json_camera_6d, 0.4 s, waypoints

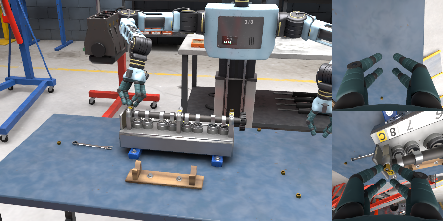R -139 -31 1362, -20 98 6, 87 20 -46, 17, tips 18 -16 130, 19 16 130, -19 12 129, -19 -11 129. L 568 75 1315, 0 91 41, 91 17 -38, 22, tips 19 19 131, 19 -19 131, -19 -19 131, -19 19 131. Base. Camera 1516, -1 -91 -41
{"right": {"position": [-0.139, -0.031, 1.362], "rotation": [0.458, 0.043, 0.888, 0.866, 0.202, -0.457], "gripper": 0.017, "thumb": [0.018, -0.016, 0.130], "index": [0.019, 0.016, 0.130], "middle": [-0.019, 0.012, 0.129], "ring": [-0.019, -0.011, 0.129]}, "left": {"position": [0.568, 0.075, 1.315], "rotation": [0.413, -0.370, 0.832, 0.911, 0.165, -0.379], "gripper": 0.022, "thumb": [0.019, 0.019, 0.131], "index": [0.019, -0.019, 0.131], "middle": [-0.019, -0.019, 0.131], "ring": [-0.019, 0.019, 0.131]}, "base": [0.000, 0.000, 0.000]}

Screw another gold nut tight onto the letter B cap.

{"right": {"position": [-0.134, -0.043, 1.358], "rotation": [0.424, 0.033, 0.905, 0.888, 0.183, -0.423], "gripper": 0.021, "thumb": [0.019, -0.018, 0.131], "index": [0.019, 0.019, 0.131], "middle": [-0.019, 0.018, 0.131], "ring": [-0.019, -0.019, 0.131]}, "left": {"position": [0.568, 0.076, 1.315], "rotation": [0.413, -0.370, 0.832, 0.911, 0.166, -0.379], "gripper": 0.022, "thumb": [0.019, 0.019, 0.131], "index": [0.019, -0.019, 0.132], "middle": [-0.019, -0.019, 0.131], "ring": [-0.019, 0.019, 0.131]}, "base": [0.000, 0.000, 0.000]}
